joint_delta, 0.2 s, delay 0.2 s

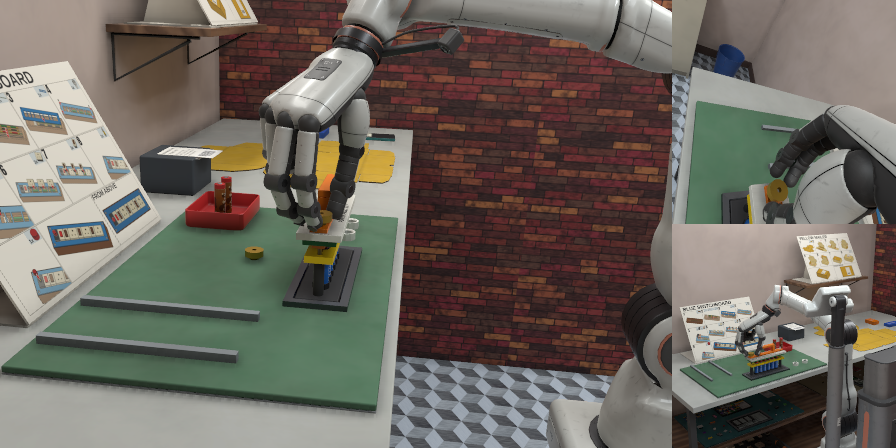R joints 3 -3 89 5 90 -87, 542 100 133, 0 0 -100, 58 82 0, 29, tips 21 41 177, 34 92 178, 9 91 178, -14 57 93, -30 55 85. Torso joints 196. Base. Camera 439 895 368, 10 -95 -30, -99 -12 4

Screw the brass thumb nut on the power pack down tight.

R489476525493450585489t501509498i499496500m500495499r499500499l500501499 B500500500
